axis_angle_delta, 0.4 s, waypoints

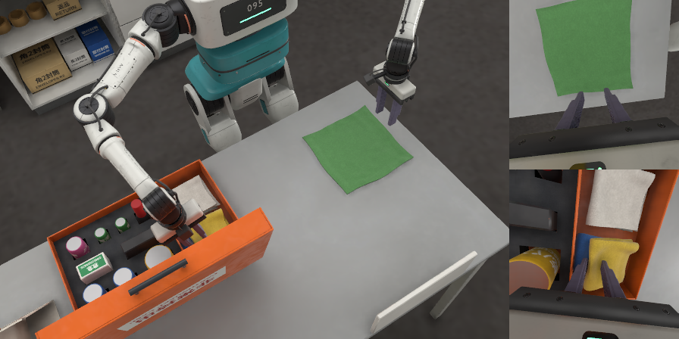R 498 -426 57, 0 19 -98, 0 98 19, 32. L 459 254 98, 0 0 -100, -100 0 0, 48. Base. Camera 1114 -496 1253, -51 22 -83, 51 86 -8

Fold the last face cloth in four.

right position: 0.0 -1.2 1.4; rotation: -1.00 -0.01 -0.02 4.2
left position: 0.0 0.0 0.0
